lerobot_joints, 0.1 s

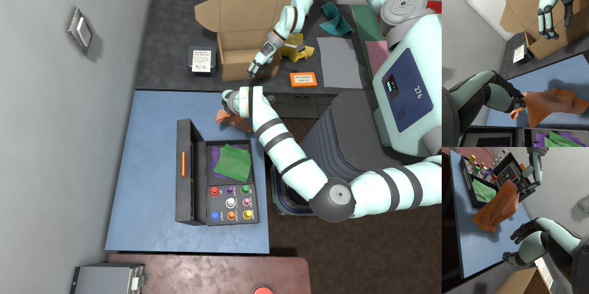R joints 61 85 -67 129 68 -46 52, 443 -215 161, 8 5 -100, 82 57 9, 29, tips 13 19 104, 18 60 105, 3 60 105. L joints 87 33 -73 80 97 -60 25, 554 -43 187, 0 0 -100, -54 84 0, 0, tips 11 -31 104, 18 -40 105, 4 -33 103. Torso joints 265. Base. Camera 601 379 870, -2 -39 -92, -100 1 2
{"right_j1.pos": 61.2, "right_j2.pos": 84.6, "right_j3.pos": -67.4, "right_j4.pos": 128.6, "right_j5.pos": 68.3, "right_j6.pos": -45.6, "right_j7.pos": 51.5, "right_grip.pos": 36, "right_thumb_x.pos": 12.9, "right_thumb_y.pos": 18.6, "right_thumb_z.pos": 104.0, "right_index_x.pos": 18.0, "right_index_y.pos": 59.8, "right_index_z.pos": 105.0, "right_middle_x.pos": 3.5, "right_middle_y.pos": 60.1, "right_middle_z.pos": 105.0, "left_j1.pos": 86.8, "left_j2.pos": 33.2, "left_j3.pos": -72.8, "left_j4.pos": 80.5, "left_j5.pos": 96.7, "left_j6.pos": -59.6, "left_j7.pos": 25.3, "left_grip.pos": 0, "left_thumb_x.pos": 11.2, "left_thumb_y.pos": -30.7, "left_thumb_z.pos": 104.5, "left_index_x.pos": 18.0, "left_index_y.pos": -40.1, "left_index_z.pos": 104.9, "left_middle_x.pos": 4.0, "left_middle_y.pos": -33.4, "left_middle_z.pos": 102.7, "t1.pos": 264.9, "forward.pos": 0.0, "left.pos": 0.0, "turn_left.pos": 0.0}

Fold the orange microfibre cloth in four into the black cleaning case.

{"right_j1.pos": 61.4, "right_j2.pos": 84.7, "right_j3.pos": -67.4, "right_j4.pos": 128.7, "right_j5.pos": 68.4, "right_j6.pos": -45.7, "right_j7.pos": 51.5, "right_grip.pos": 36, "right_thumb_x.pos": 12.4, "right_thumb_y.pos": 17.8, "right_thumb_z.pos": 104.2, "right_index_x.pos": 18.1, "right_index_y.pos": 59.8, "right_index_z.pos": 105.0, "right_middle_x.pos": 3.8, "right_middle_y.pos": 60.6, "right_middle_z.pos": 104.7, "left_j1.pos": 86.7, "left_j2.pos": 34.4, "left_j3.pos": -74.0, "left_j4.pos": 81.5, "left_j5.pos": 96.5, "left_j6.pos": -57.6, "left_j7.pos": 24.4, "left_grip.pos": 1, "left_thumb_x.pos": 15.3, "left_thumb_y.pos": -55.6, "left_thumb_z.pos": 93.2, "left_index_x.pos": 15.5, "left_index_y.pos": -24.3, "left_index_z.pos": 96.8, "left_middle_x.pos": 4.2, "left_middle_y.pos": -30.0, "left_middle_z.pos": 101.1, "t1.pos": 264.3, "forward.pos": -0.1, "left.pos": 0.0, "turn_left.pos": 0.0}
